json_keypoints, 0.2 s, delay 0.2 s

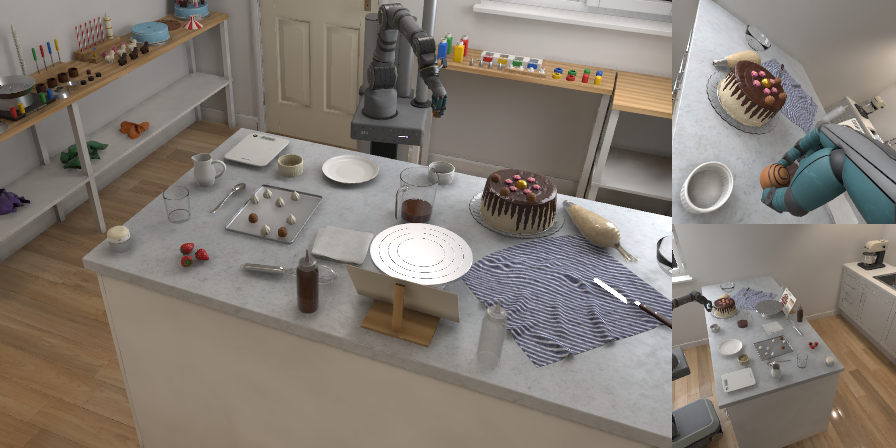R 488 242 247, 0 0 -100, 85 53 0, 13, tips 11 21 104, 13 56 106, 6 38 54. Base. Camera 2501 282 1162, -81 -15 -57, -19 98 1
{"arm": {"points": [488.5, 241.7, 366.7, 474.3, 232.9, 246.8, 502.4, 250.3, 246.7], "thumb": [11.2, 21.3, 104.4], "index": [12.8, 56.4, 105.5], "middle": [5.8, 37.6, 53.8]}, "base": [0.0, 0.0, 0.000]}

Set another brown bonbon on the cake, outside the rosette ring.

{"arm": {"points": [488.7, 241.2, 366.8, 480.0, 236.0, 246.8, 497.0, 246.5, 246.8], "thumb": [13.2, 28.3, 102.4], "index": [13.4, 49.7, 103.8], "middle": [5.8, 37.1, 54.4]}, "base": [37.9, 111.9, -0.070]}
